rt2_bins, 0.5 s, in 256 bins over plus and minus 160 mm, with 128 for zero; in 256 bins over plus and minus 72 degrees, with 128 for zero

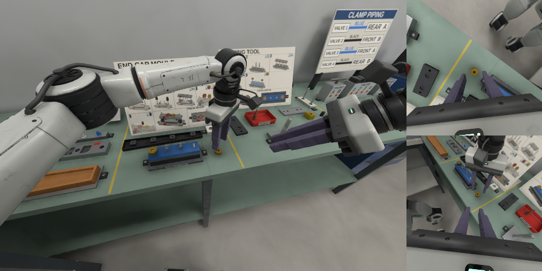R 409 -188 158, 29 60 -74, 90 -44 0, 25. L 495 -46 67, 0 0 -100, -84 54 0, 50. Base. Head 2 44. Camera 152 3 428, 72 3 -70, 4 -100 0

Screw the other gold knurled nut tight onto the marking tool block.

0 128 128 128 128 128 128 204 128 128 115 128 128 128 156 128 128 128 128 128
